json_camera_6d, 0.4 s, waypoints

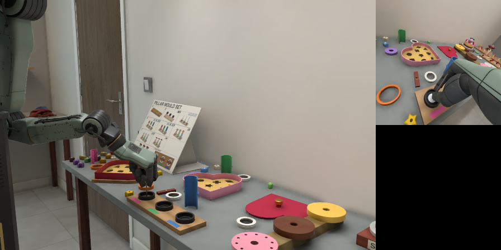R -139 193 1169, 8 90 42, 98 0 -18, 0, tips 19 43 148, 22 66 150, 8 52 86, -13 49 76. Base. Camera 1262, -1 -98 -17
{"arm": {"position": [-0.139, 0.193, 1.169], "rotation": [0.163, -0.429, 0.889, 0.983, -0.003, -0.182], "gripper": 0.000, "thumb": [0.019, 0.043, 0.148], "index": [0.022, 0.066, 0.150], "middle": [0.008, 0.052, 0.086], "ring": [-0.013, 0.049, 0.076]}, "base": [0.000, 0.000, 0.000]}

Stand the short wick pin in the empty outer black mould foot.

{"arm": {"position": [-0.139, 0.193, 1.169], "rotation": [0.163, -0.429, 0.888, 0.983, -0.003, -0.182], "gripper": 0.006, "thumb": [0.019, 0.038, 0.148], "index": [0.021, 0.073, 0.151], "middle": [0.008, 0.052, 0.088], "ring": [-0.013, 0.049, 0.077]}, "base": [0.000, 0.000, 0.001]}
